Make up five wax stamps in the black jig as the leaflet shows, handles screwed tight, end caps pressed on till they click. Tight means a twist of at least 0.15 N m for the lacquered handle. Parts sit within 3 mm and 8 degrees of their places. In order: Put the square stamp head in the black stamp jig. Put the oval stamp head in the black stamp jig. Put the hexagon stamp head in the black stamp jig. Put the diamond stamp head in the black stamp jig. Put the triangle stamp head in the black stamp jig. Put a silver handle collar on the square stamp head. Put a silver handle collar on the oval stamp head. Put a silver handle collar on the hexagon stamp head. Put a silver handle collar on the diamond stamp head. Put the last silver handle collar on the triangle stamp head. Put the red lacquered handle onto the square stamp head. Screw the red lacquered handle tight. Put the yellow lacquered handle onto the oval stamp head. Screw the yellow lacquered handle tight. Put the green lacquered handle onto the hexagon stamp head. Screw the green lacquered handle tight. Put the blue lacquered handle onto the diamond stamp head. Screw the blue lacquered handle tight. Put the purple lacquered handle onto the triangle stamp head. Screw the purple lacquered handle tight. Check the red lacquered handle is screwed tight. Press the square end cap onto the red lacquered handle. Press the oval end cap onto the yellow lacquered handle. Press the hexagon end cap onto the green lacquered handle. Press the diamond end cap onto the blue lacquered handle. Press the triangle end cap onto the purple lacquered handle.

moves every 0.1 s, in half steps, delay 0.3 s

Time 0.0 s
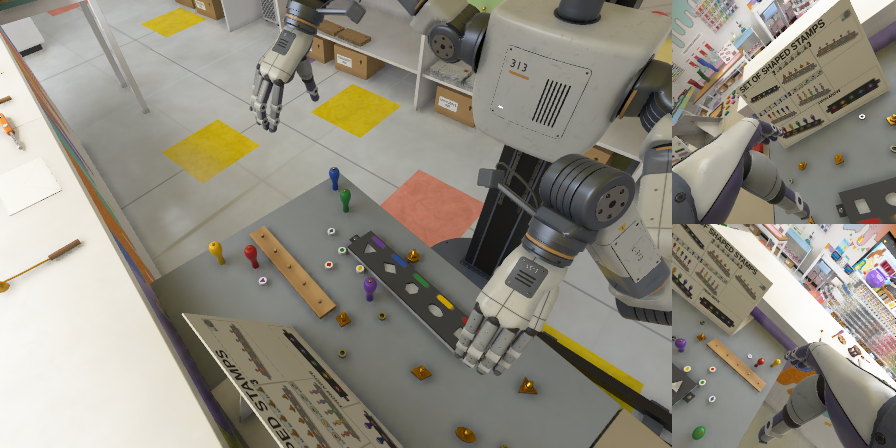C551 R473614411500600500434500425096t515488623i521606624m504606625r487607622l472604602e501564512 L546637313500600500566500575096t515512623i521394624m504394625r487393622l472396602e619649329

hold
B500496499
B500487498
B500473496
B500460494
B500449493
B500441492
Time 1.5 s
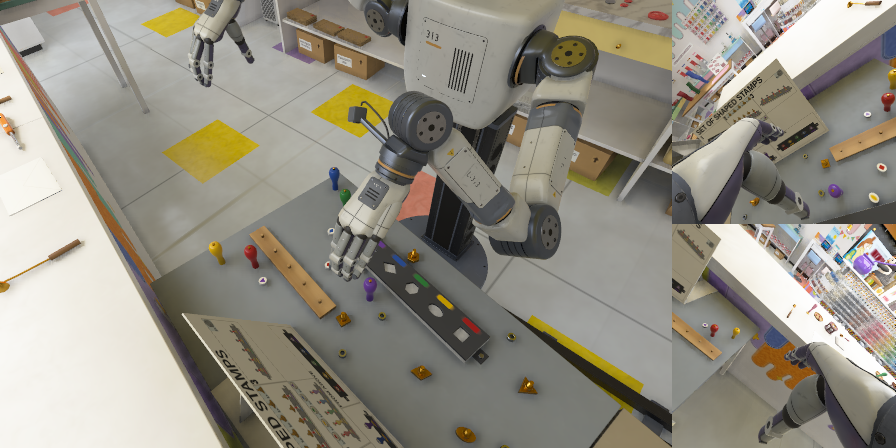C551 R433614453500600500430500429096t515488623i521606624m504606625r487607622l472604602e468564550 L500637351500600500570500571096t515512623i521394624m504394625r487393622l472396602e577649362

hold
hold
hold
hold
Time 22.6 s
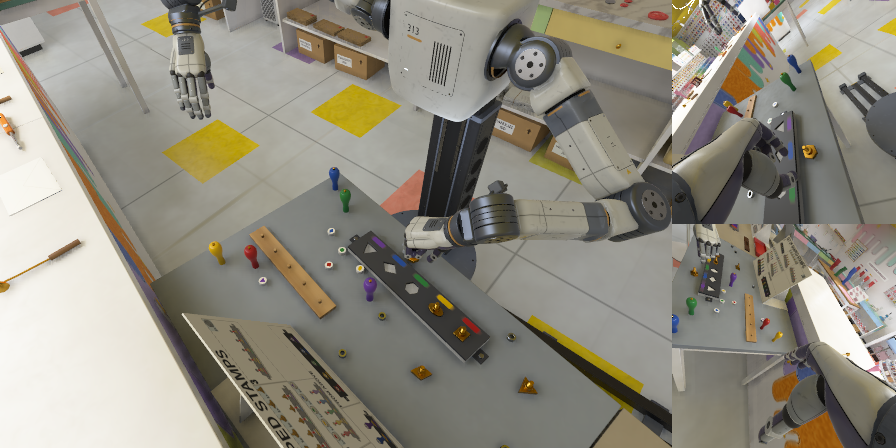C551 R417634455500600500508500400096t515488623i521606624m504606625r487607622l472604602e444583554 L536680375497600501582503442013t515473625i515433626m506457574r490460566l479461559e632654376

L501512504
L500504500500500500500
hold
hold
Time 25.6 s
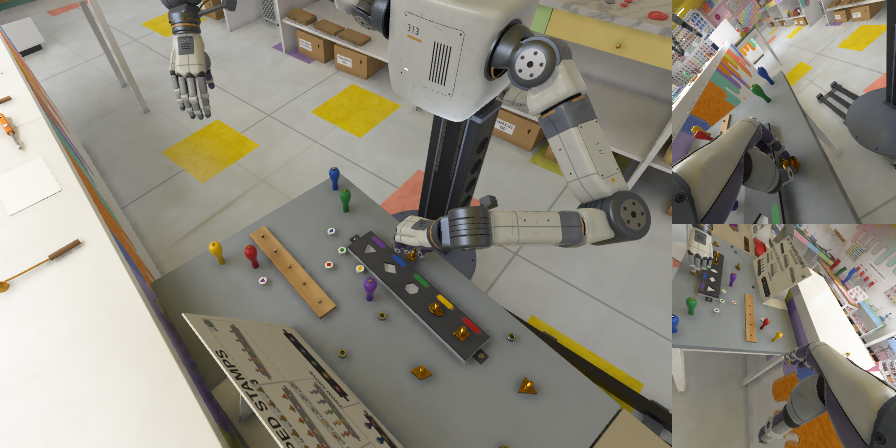C551 R417634455500600500508500400096t515488623i521606624m504606625r487607622l472604602e444583554 L534689382498600503569503428003t515466625i516441625m506456570r490460561l479460555e626660377

L481494407500530500500
L488508432500522500500
L493514464500512500500
L500512487
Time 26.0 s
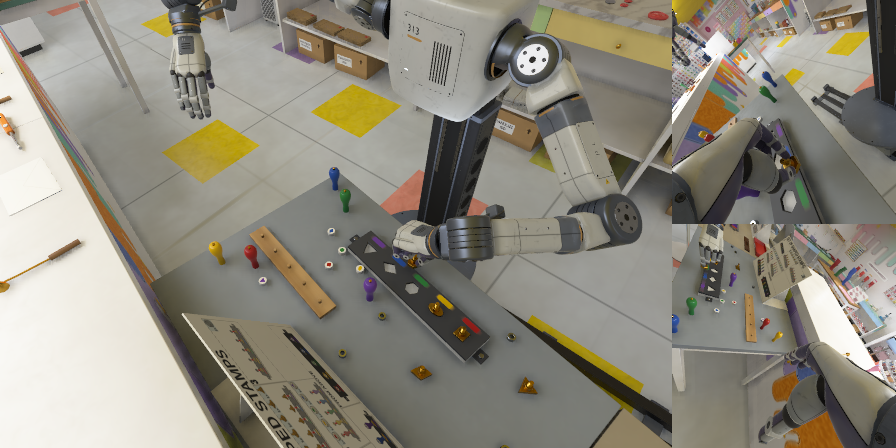C551 R417634455500600500508500400096t515488623i521606624m504606625r487607622l472604602e444583554 L532682370498600503559504419003t515466624i516440625m506456567r491459559l479459553e617658372

hold
hold
hold
L497506499499500498500
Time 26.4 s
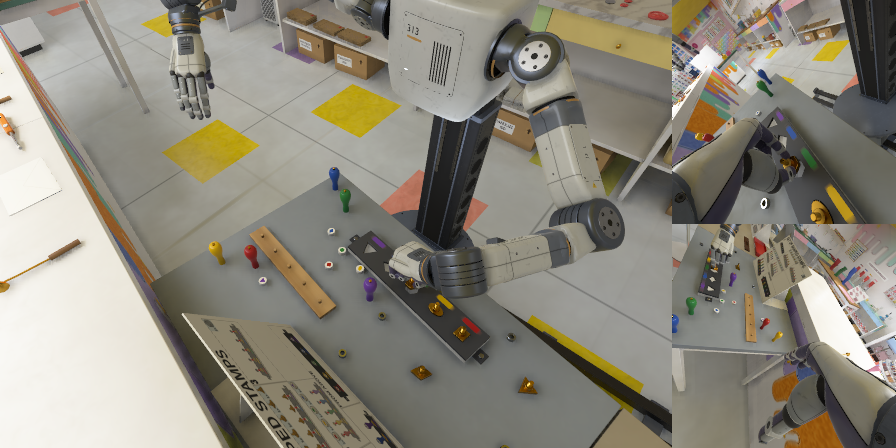C551 R417634455500600500508500400096t515488623i521606624m504606625r487607622l472604602e444583554 L530684360498600504550504413003t515466624i516440625m506456567r491459559l479459553e610657370

L499510498499498496500
L499510498
L500508500
L500508500
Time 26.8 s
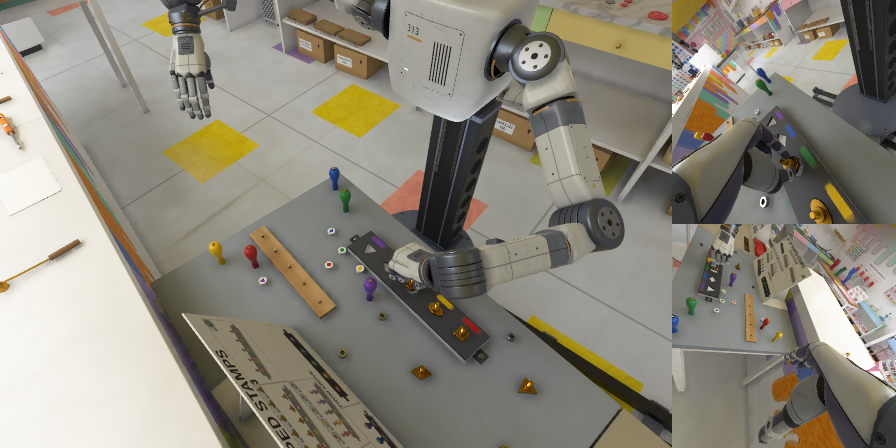C551 R417634455500600500508500400096t515488623i521606624m504606625r487607622l472604602e444583554 L530685360498600503550504413003t515466624i516440625m506456567r491459559l479459553e610657370

L500508500t502493498r499499500
L500510500
L500510500
hold
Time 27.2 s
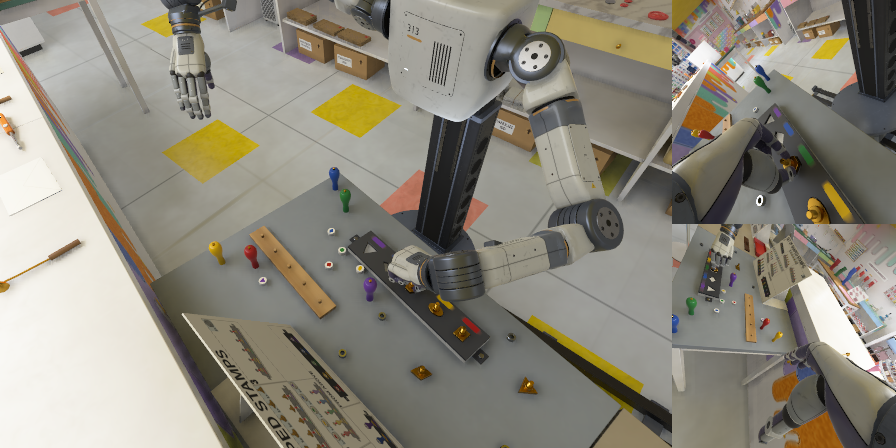C551 R417634455500600500508500400096t515488623i521606624m504606625r487607622l472604602e444583554 L530687360500600503550503414003t515466624i516440625m506456567r491459559l479459553e610657370

hold
L500502500
hold
Lt500495499i501505499
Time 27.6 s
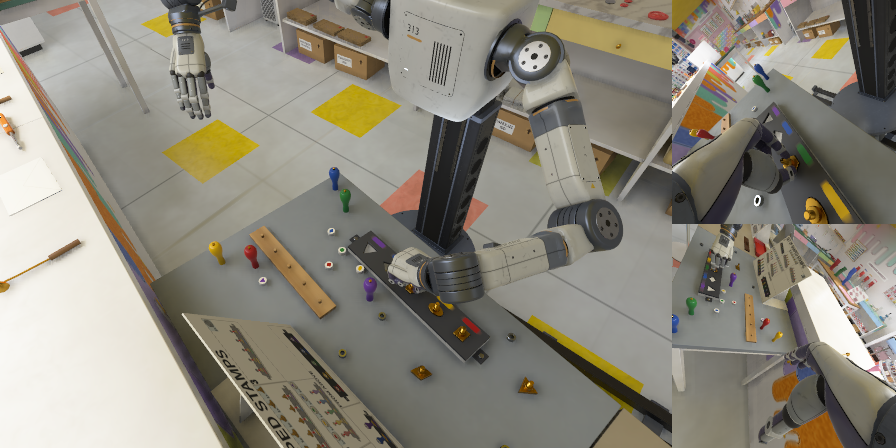C551 R417634455500600500508500400096t515488623i521606624m504606625r487607622l472604602e444583554 L530688360499600503550503414003t516466624i516440625m506456567r490458559l479459553e610658370

Lt500498500i500502500
Lt500501500i500499500
Lt500503500i499497500
Lt500505500i499495500
Lt499507500i499493500m500500502r500501503l500501502
Lt499507500i500495500m500499504r500501505l500500503
Lt499504500i500498500l500502505
Lt499501500m500499503r500501503
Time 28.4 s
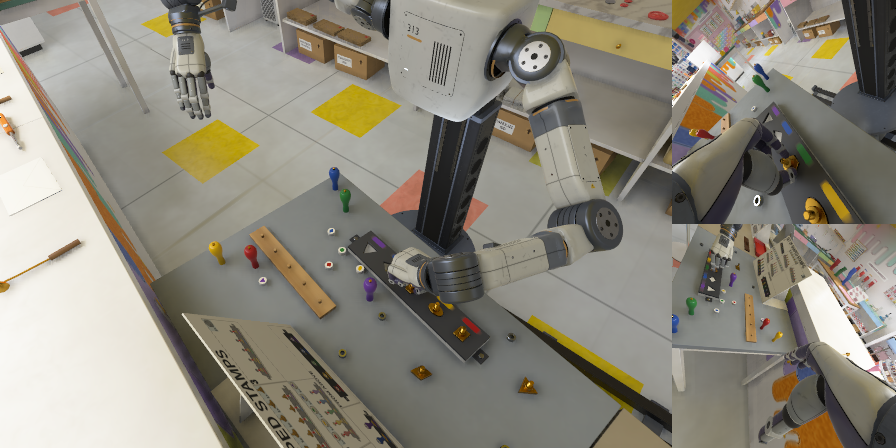C551 R417634455500600500508500400096t515488623i521606624m504606625r487607622l472604602e444583554 L530689360500600503550503414008t516469625i515437626m506456567r490458559l479459553e610658370

Lt500499500m500500502r500500502
L500496500m500500502r500500502l501500501
L500480500l501500501
L501462496500496500500t500499500m500500502
L498446477500482500500
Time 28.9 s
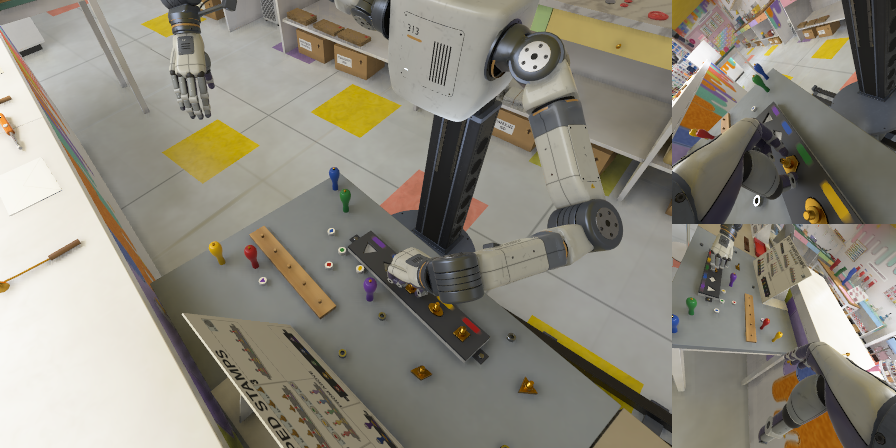C551 R417634455500600500508500400096t515488623i521606624m504606625r487607622l472604602e444583554 L530689360500600503550503414015t515474625i515433626m506455571r490460565l478461558e610658370

L499440456498464501500m500501501
L498458430498442501500m500501501
L498484411500426500500
L499498403500418500500
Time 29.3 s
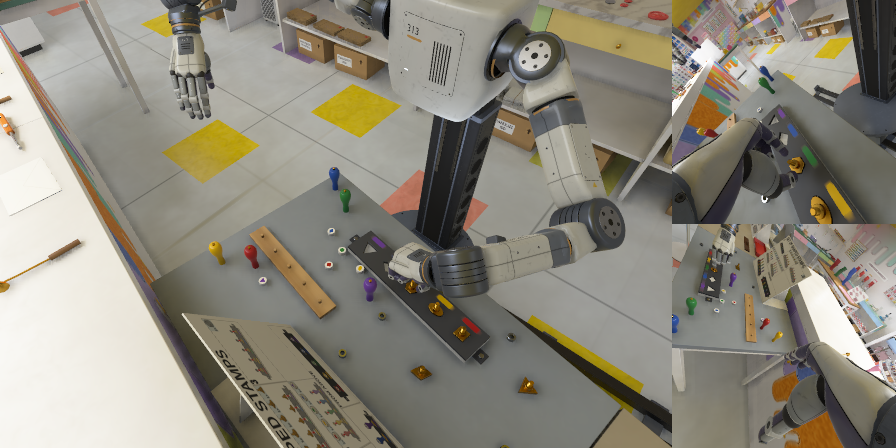C551 R417634455500600500508500400096t515488623i521606624m504606625r487607622l472604602e444583554 L530682358499600503555503416014t515473625i515433626m506456573r490460566l479461559e610656369

L498500401498416501500
L498500401499416503500
L498502405499420503500
L499516415498428501500
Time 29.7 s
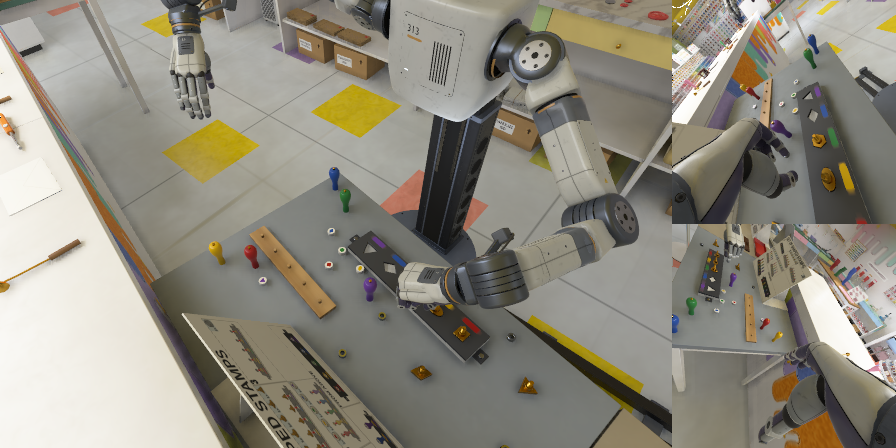C551 R417634455500600500508500400096t515488623i521606624m504606625r487607622l472604602e444583554 L530676341499600502587502451013t515473625i515433626m506457574r490460566l479461559e614652368

L498528429496440501500
L497536456498462501500
L498534482498484501500
L501522496498496501500
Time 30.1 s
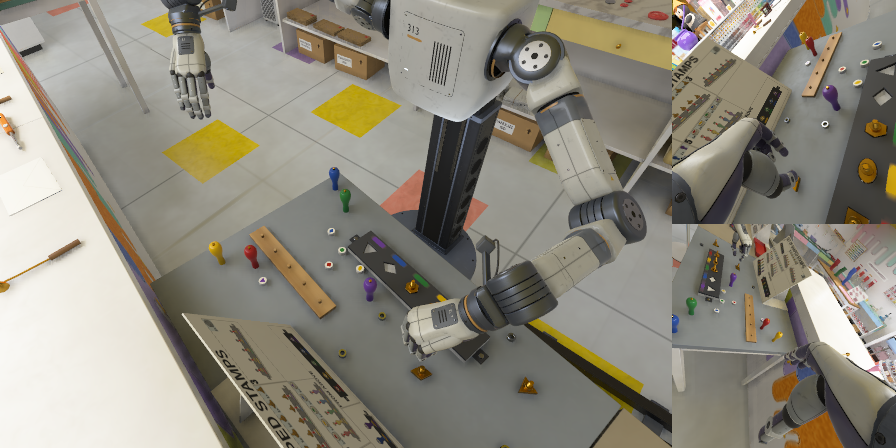C551 R417634455500600500508500400096t515488623i521606624m504606625r487607622l472604602e444583554 L530677322497600501600503506013t515473625i515433626m506457574r490460566l479461559e617652368

hold
hold
hold
L501510502
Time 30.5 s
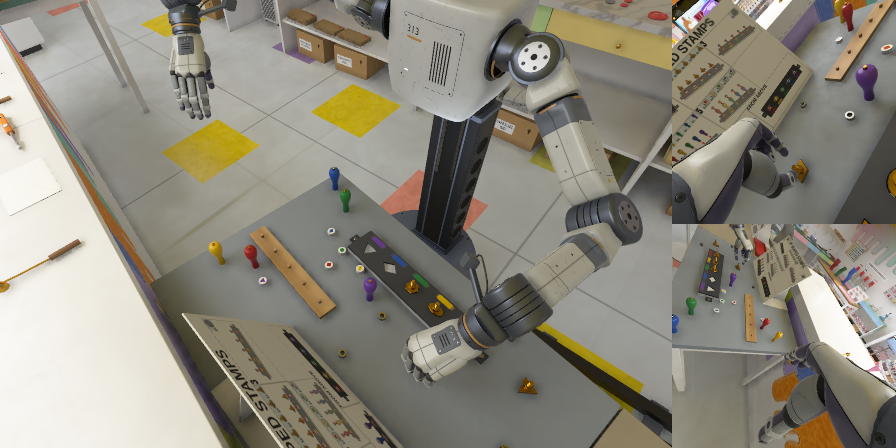C551 R417634455500600500508500400096t515488623i521606624m504606625r487607622l472604602e444583554 L530683316497600499597503523013t515473625i515433626m506457574r490460566l479461559e617654369

L501520504
L501530502
L500534500
L500530500
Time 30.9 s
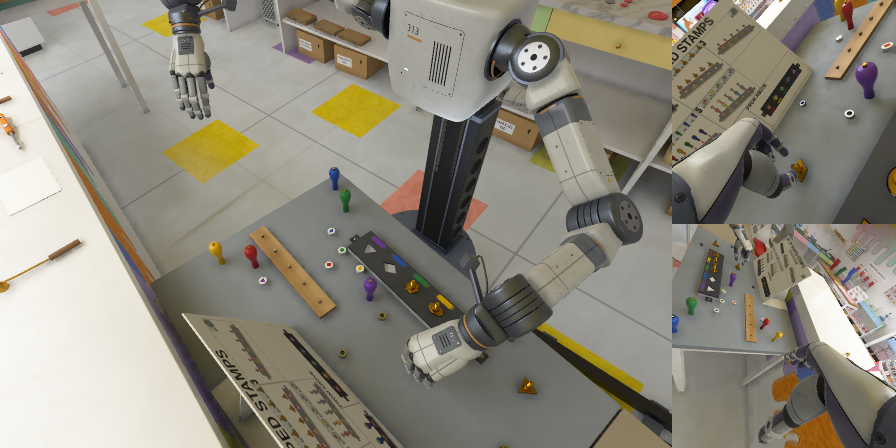C551 R417634455500600500508500400096t515488623i521606624m504606625r487607622l472604602e444583554 L530684316496600499597504523013t515473625i515433626m506457574r490460566l479461559e617654370

L501520502
L500508500
L500502500
hold
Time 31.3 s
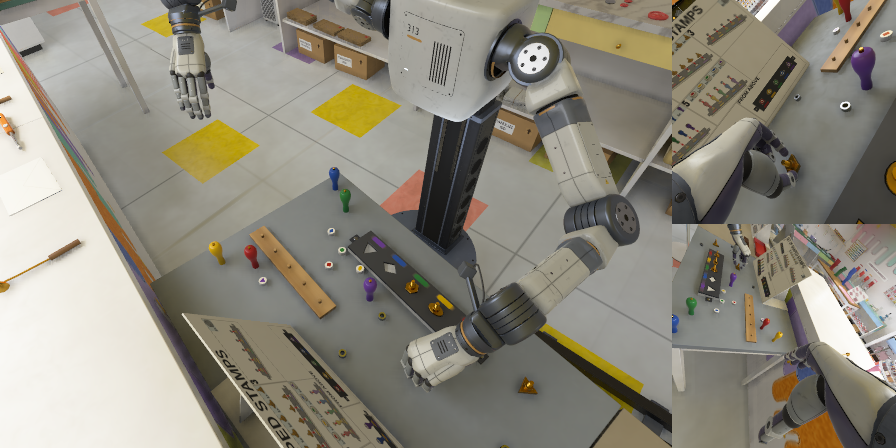C551 R417634455500600500508500400096t515488623i521606624m504606625r487607622l472604602e444583554 L530691316497600499597504523013t515473625i515433626m506457574r490460566l479461559e617656371

hold
Lt500494500i500506500
hold
Li501507500
Lt500495500i501507500
Lt500497500i500502500
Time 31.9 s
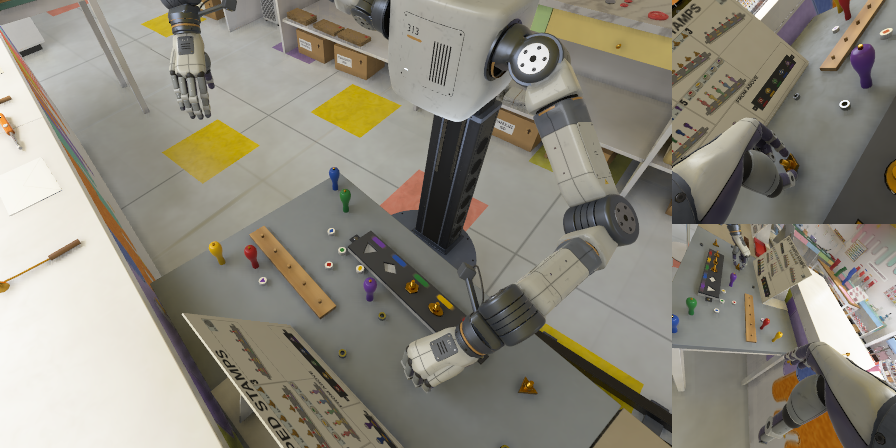C551 R417634455500600500508500400096t515488623i521606624m504606625r487607622l472604602e444583554 L530691316497600499597504523009t515470625i515436626m506457574r490460566l479461559e617657371

Lt500495498i501506498m500500499r500500499
Lt500494498i501507497m500500497r500500497l500500498
Lt500496498i501505498
L500498500m500500497r500500497l500500497
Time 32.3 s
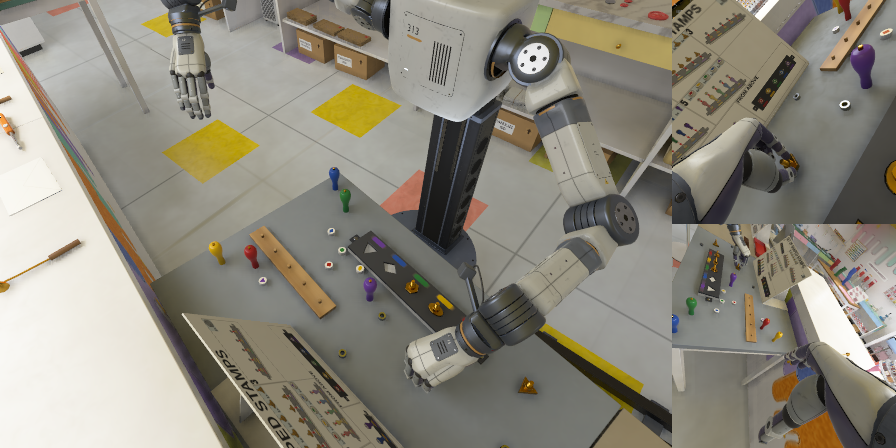C551 R417634455500600500508500400096t515488623i521606624m504606625r487607622l472604602e444583554 L530691316496600499597504523004t515467625i515440627m506457574r490460566l479461559e617657371

L500494500m500500497r500500497l500499498
L500482500m500500497r500499498
L499466503
L497454516500506500500
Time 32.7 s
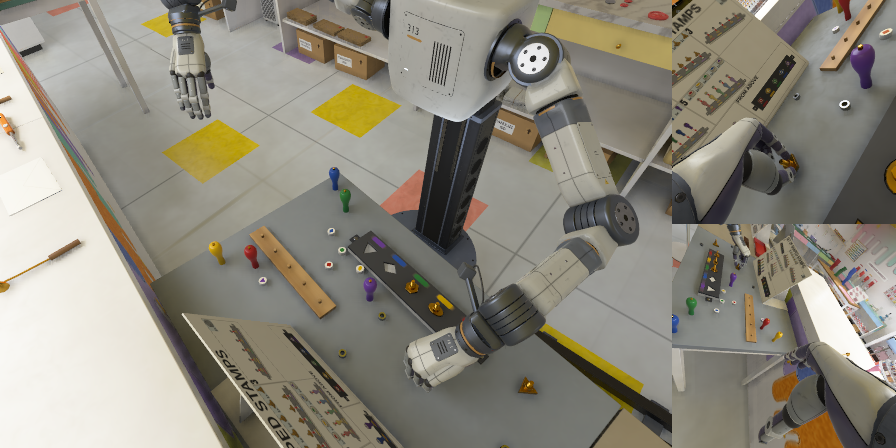C551 R417634455500600500508500400096t515488623i521606624m504606625r487607622l472604602e444583554 L530691316497600499597504523003t515467624i516441626m506456571r490460563l479461557e617657371

L495454538500514500500
L491464563500522500500
L486482584500530500500
L483496595502536499500
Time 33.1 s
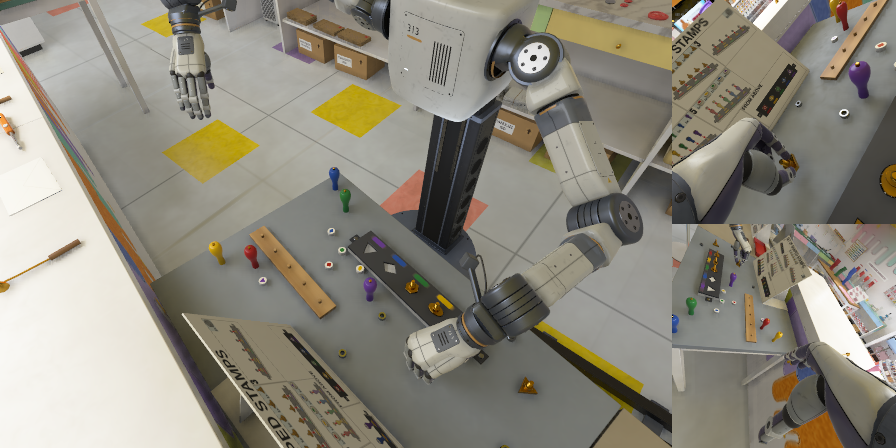C551 R417634455500600500508500400096t515488623i521606624m504606625r487607622l472604602e444583554 L530684318497600499598504520004t515467624i516441625m507456569r490459561l478460556e618655370

L483500600502536499500
L484500597502536499500t502495499r500500499l500500499
L485500599500536500500t502494499i500505499m500500499
L483500600500538500500m500500498r500500498l500499498
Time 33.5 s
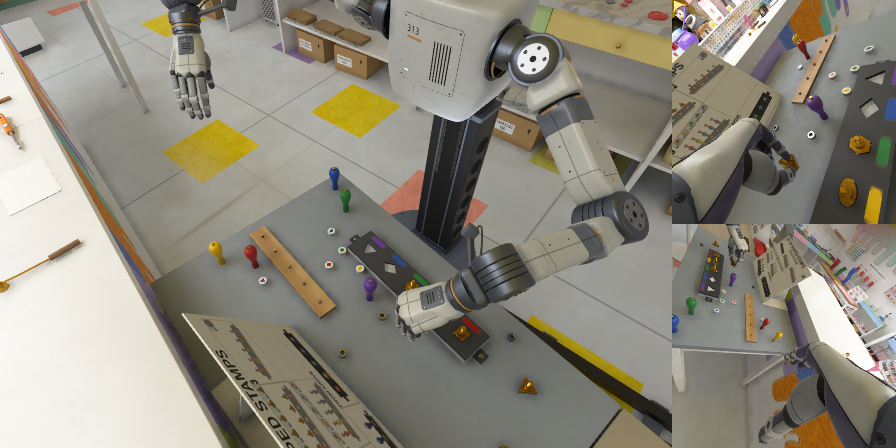C551 R417634455500600500508500400096t515488623i521606624m504606625r487607622l472604602e444583554 L526680336497600500600503498003t515467624i516441625m507456569r490459561l478460556e620655371

L483502600502538499500
L483502593502534499500r500499499
L486506586502530499500
L489512564501524502500
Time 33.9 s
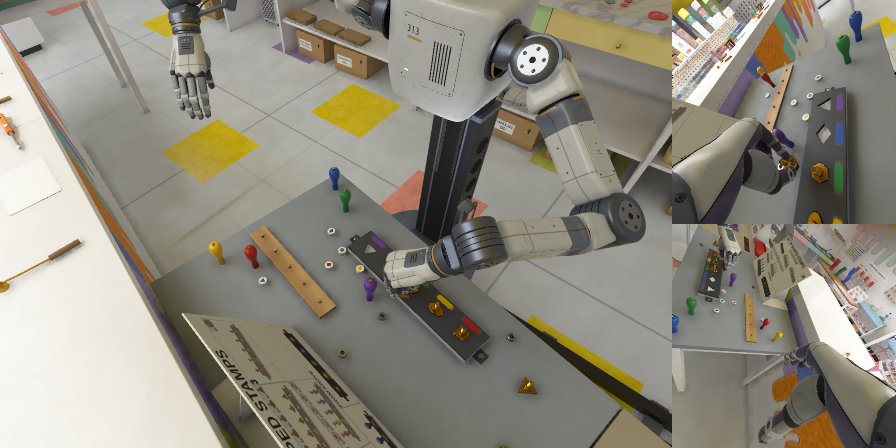C551 R417634455500600500508500400096t515488623i521606624m504606625r487607622l472604602e444583554 L523681357497600500596503472003t516466624i516441626m507456567r490459560l478460554e620657372

L495522538503514501500
L498520513
L499510503
L498502501500500500500
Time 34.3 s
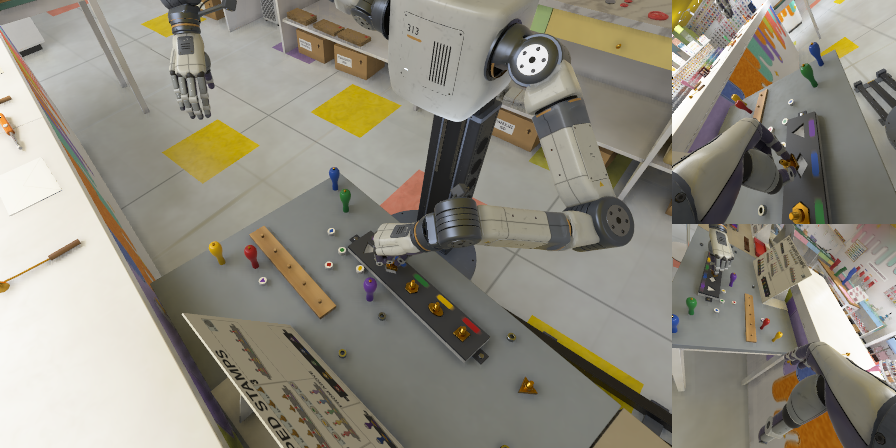C551 R417634455500600500508500400096t515488623i521606624m504606625r487607622l472604602e444583554 L520682372497600501589503454003t516466624i516441626m507456567r490458559l478459554e617660373

hold
hold
L502504499500492500500
L501508497499486503500
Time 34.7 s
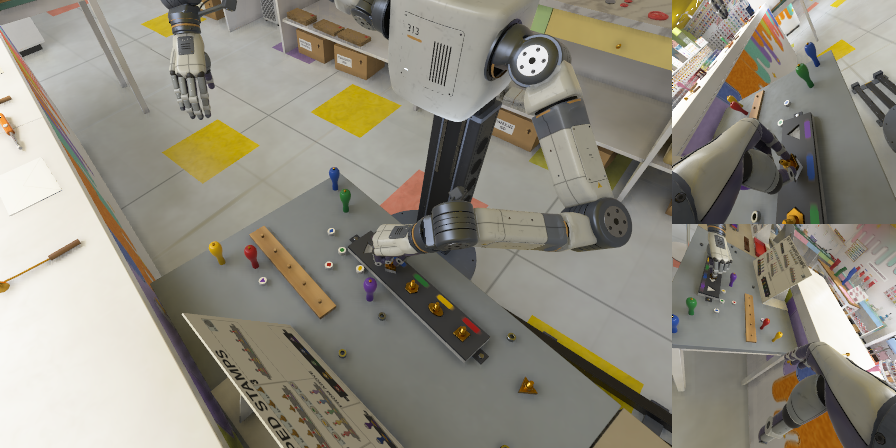C551 R417634455500600500508500400096t515488623i521606624m504606625r487607622l472604602e444583554 L520685373497600502588504453003t516466624i516441626m507456567r490458559l478459554e617661374

L501508497499488503500
L500508500
L500508500
L500508500
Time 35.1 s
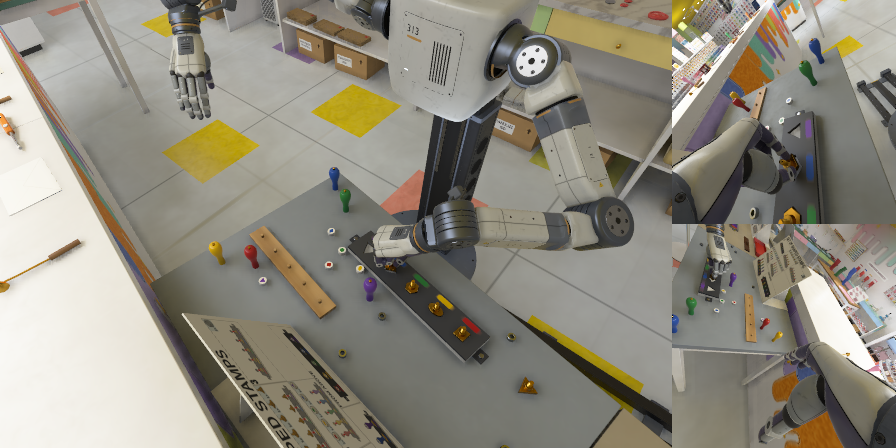C551 R417634455500600500508500400096t515488623i521606624m504606625r487607622l472604602e444583554 L520686373496600501591504458003t516466624i516441626m507456567r490458559l478459554e618661375

L500508500
L500510500
Lt499495498i501506498
hold
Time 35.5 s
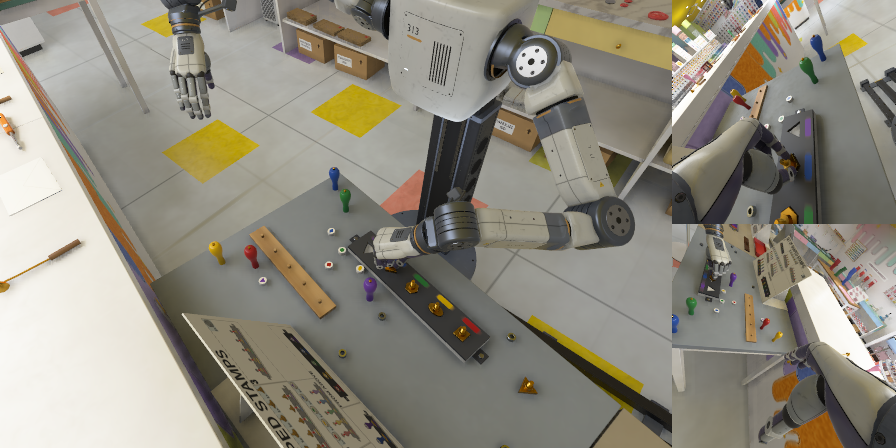C551 R417634455500600500508500400096t515488623i521606624m504606625r487607622l472604602e444583554 L520687373496600501591504459003t516466624i516441626m507456567r490458559l478459554e619662375

hold
hold
Lt500496499i501504499
Lt500498500i500501500
Lt500501500i500499500
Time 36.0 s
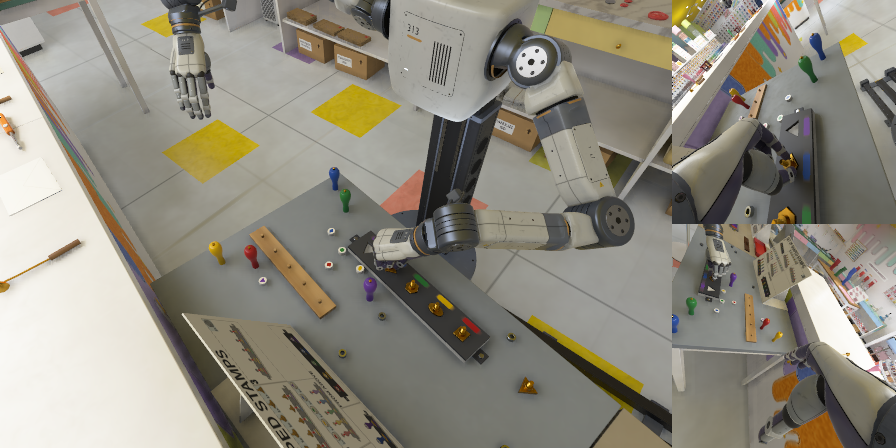C551 R417634455500600500508500400096t515488623i521606624m504606625r487607622l472604602e444583554 L520688373496600501591504460003t516467624i516441626m507456567r490458559l478459554e620662376

Lt500503500i499497500
Lt500505500i499495500
Lt499506500i499492500m500500502r500501503l500500502
Lt500503500i500495500m500502504r500502503
Lt499501500m500502504r500502504
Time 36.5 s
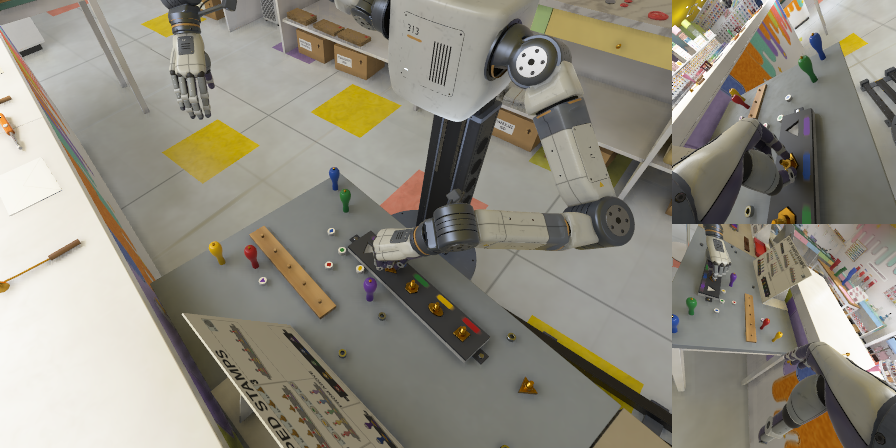C551 R417634455500600500508500400096t515488623i521606624m504606625r487607622l472604602e444583554 L520688373496600501591504460005t516468624i516440626m507456567r490458559l478459554e620662376

L500498500m500501503r500501503l500500502
L500482500m500500502
L505462496r500500502
L519444481500498500500m500499502l501502503
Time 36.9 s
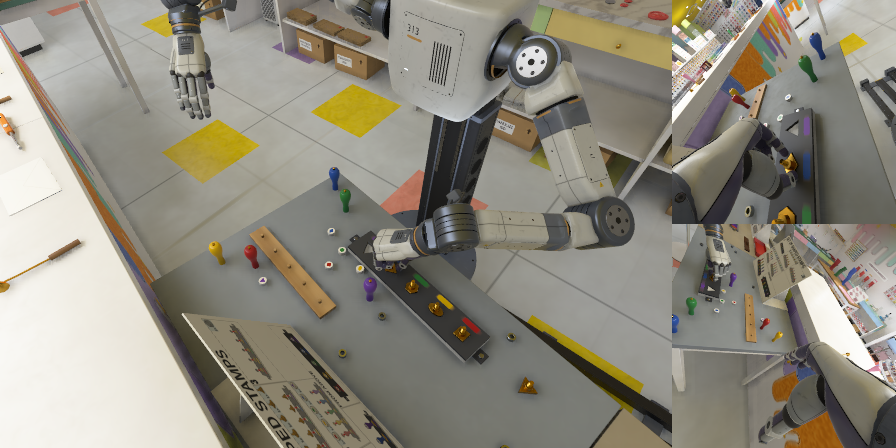C551 R417634455500600500508500400096t515488623i521606624m504606625r487607622l472604602e444583554 L520688373496600501591504460012t515473624i515434626m507458570r490460562l478459556e620662376

L533440461499496498500
L552458439502492499500l500500501
L566484423502490499500m499499501r500499501l500500501
L576498415500488500500
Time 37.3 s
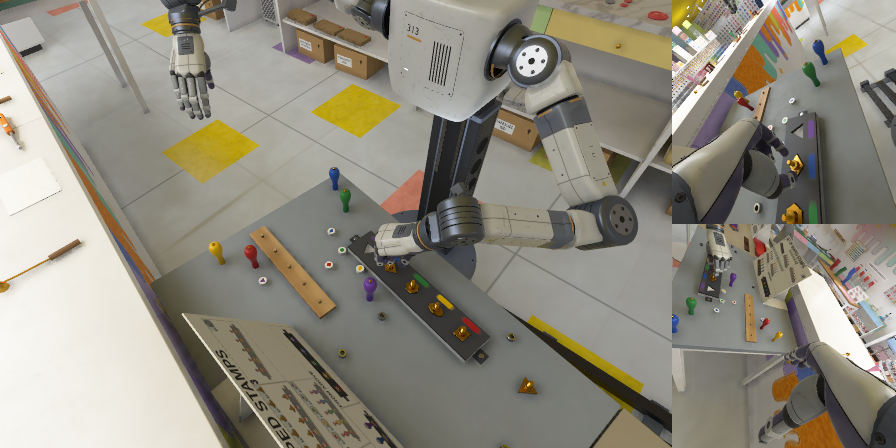C551 R417634455500600500508500400096t515488623i521606624m504606625r487607622l472604602e444583554 L521681372496600501592504460012t515473624i515433626m507458572r490460565l478460558e620659374

L575500413500488500500
L573500414499488498500
L572500417499488498500
L573500414499488498500
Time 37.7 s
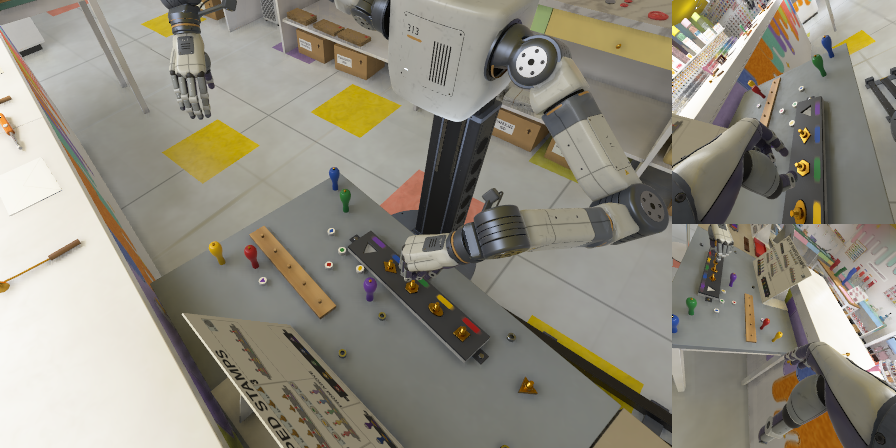C551 R417634455500600500508500400096t515488623i521606624m504606625r487607622l472604602e444583554 L534676357496600501594504466013t515473624i515433626m506457574r490460566l478461560e630652374

L573500414500490500500
L574500416500490500500
L576502415499488498500
L573500414499488498500
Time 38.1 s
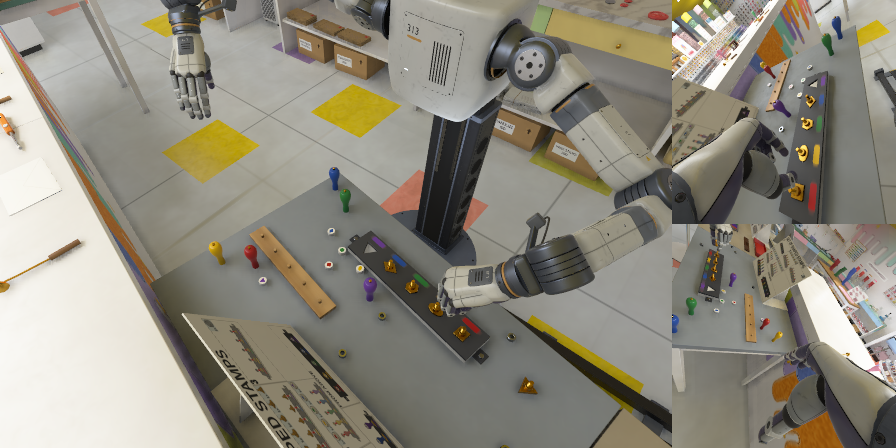C551 R417634455500600500508500400096t515488623i521606624m504606625r487607622l472604602e444583554 L550676339496600501597504475013t515473624i515433626m506457574r490459566l478461560e639645375

L570502417499488498500
L563514426499490498500
L551528441499492498500
L530534464
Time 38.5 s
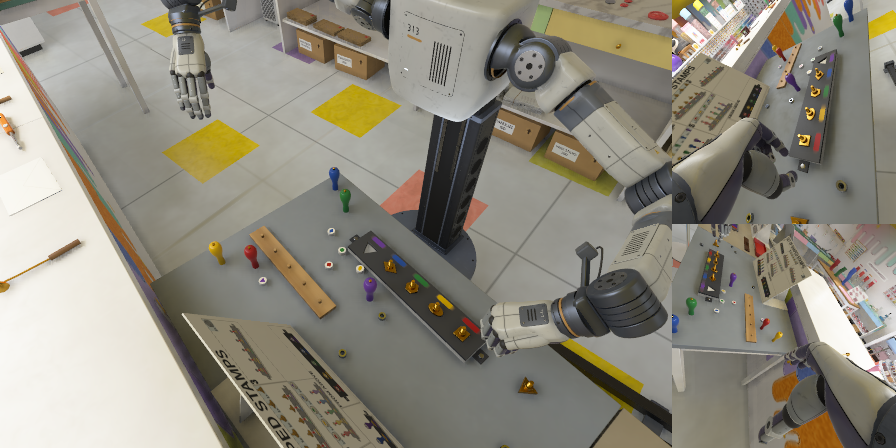C551 R417634455500600500508500400096t515488623i521606624m504606625r487607622l472604602e444583554 L565676322496600501598504482013t515473624i515433626m506457574r490459566l478461560e641642375

L513530483
L503518497
L500508500
hold
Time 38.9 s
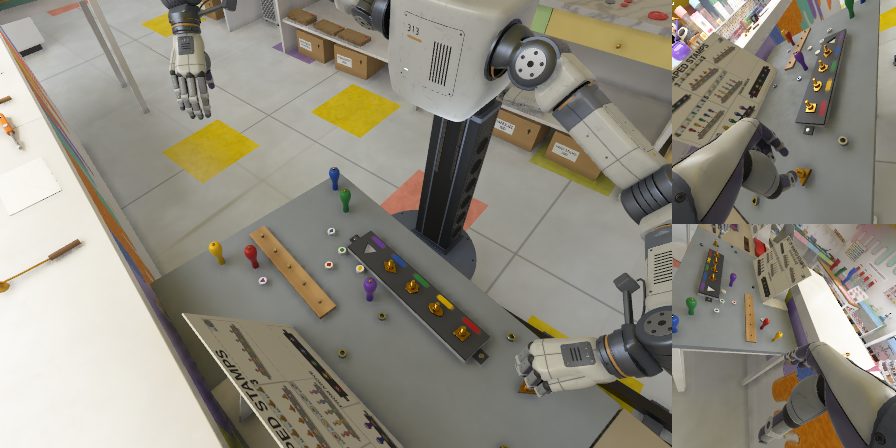C551 R417634455500600500508500400096t515488623i521606624m504606625r487607622l472604602e444583554 L576681309496600501599504488013t515473624i515433626m506457574r490459566l478461560e639642374

hold
L500508500
L501520502
L501530502
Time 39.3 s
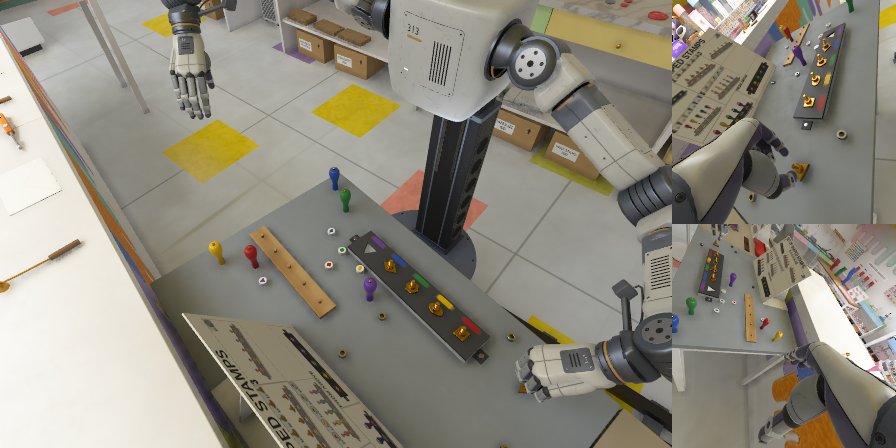C551 R417634455500600500508500400096t515488623i521606624m504606625r487607622l472604602e444583554 L577683309497600500599503488013t515473624i515433626m506457574r490459566l478461560e638643374

L500534500
L500530500
L500520500
L500510500
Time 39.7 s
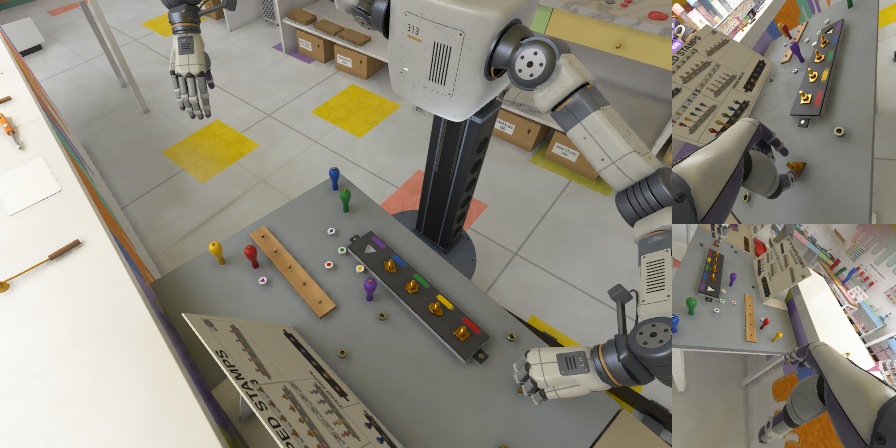C551 R417634455500600500508500400096t515488623i521606624m504606625r487607622l472604602e444583554 L577686309497600500599503488013t515473624i515433626m506457574r490459566l478461560e638645374

hold
hold
hold
Lt500495500i500507500
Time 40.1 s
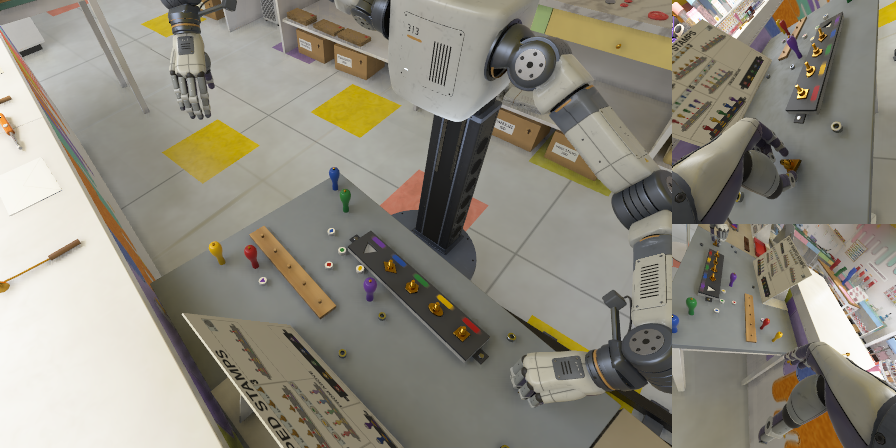C551 R417634455500600500508500400096t515488623i521606624m504606625r487607622l472604602e444583554 L577691309497600500599503488013t515473624i515433626m506457574r490459566l478461560e637646375

hold
Lt500495500i500507499
Lt500496500i501507499
Lt500496500i501506500
Lt500498499i500503499r500500499l500500499
Lt501495498i501505498m500500498r500500497l500500497
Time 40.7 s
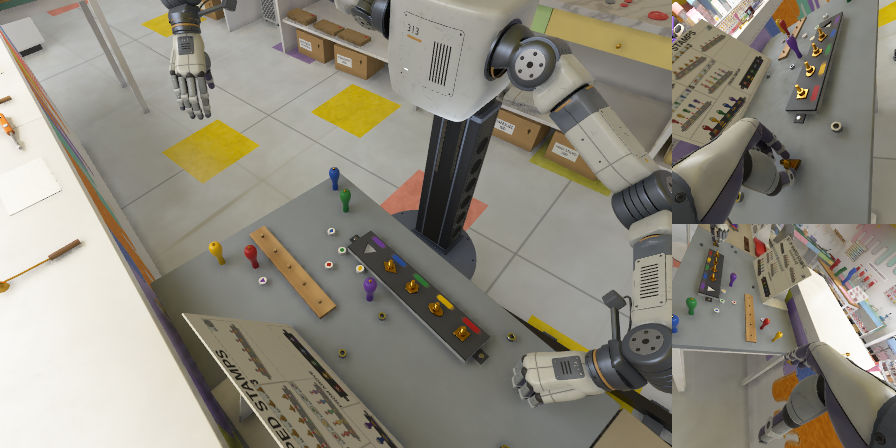C551 R417634455500600500508500400096t515488623i521606624m504606625r487607622l472604602e444583554 L577691309497600500599503488006t515469624i516439626m506457574r490459566l478461560e637646375

Lm500500497l501500497
L500498500t501491498i501507498r500500497
L500494500m500500497r500500497l501499498
L500482500m500500497l500500498
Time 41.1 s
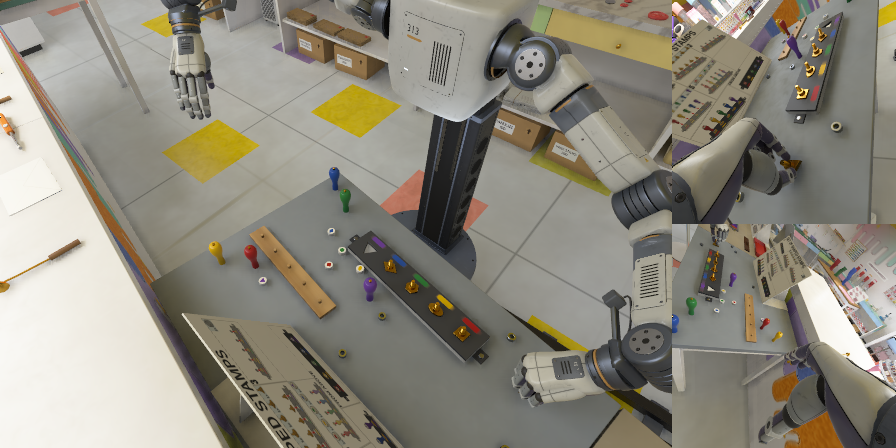C551 R417634455500600500508500400096t515488623i521606624m504606625r487607622l472604602e444583554 L577691309497600500599503488004t515468624i516442626m506456574r490459565l478461559e637646375

L500466500i501508498m500500497r500500497l500500498
L493444509500498500500m500500497r500499498l500499498
L478424523
L462430543501496502500e527468503
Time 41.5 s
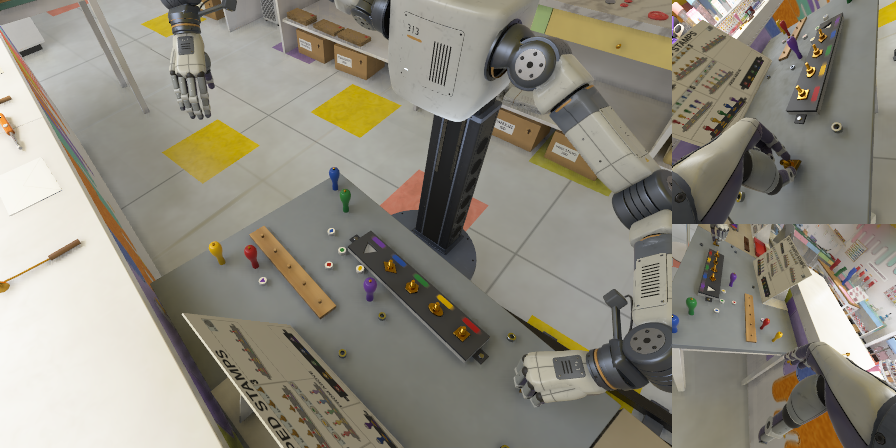C551 R417634455500600500508500400096t515488623i521606624m504606625r487607622l472604602e444583554 L577690309497600500599503488003t515467624i516442626m506456570r490460562l479460556e637646374

L445456565501494502500e532476512
L435484579500492500500
L431494585500492500500
L430498583501492502500
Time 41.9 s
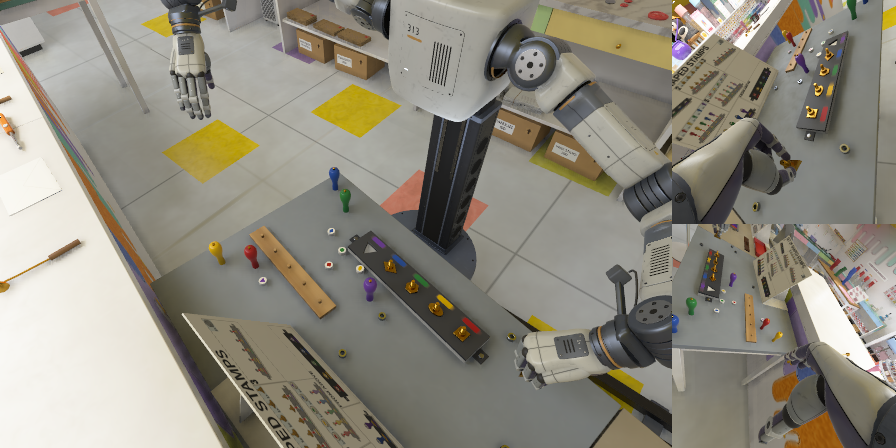C551 R417634455500600500508500400096t515488623i521606624m504606625r487607622l472604602e444583554 L573676313497600500599503490003t515467624i516442626m506456567r490459560l479459554e641641375

L428500583501494502500
L428500583501494502500
L429500581500492500500
L428500583500492500500
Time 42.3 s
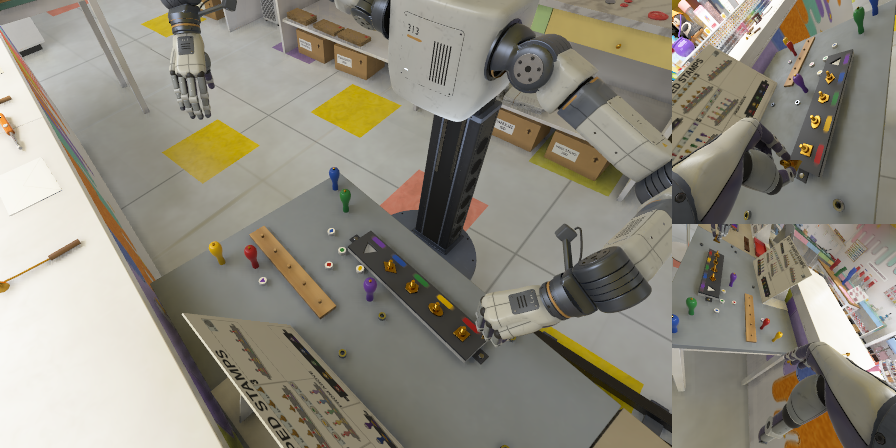C551 R417634455500600500508500400096t515488623i521606624m504606625r487607622l472604602e444583554 L558674330497600500600503495003t515467624i516442626m506456567r490459560l479459554e646639377

L428500583501492502500
L430500583501492502500
L431500580501494502500
L430500583501494502500
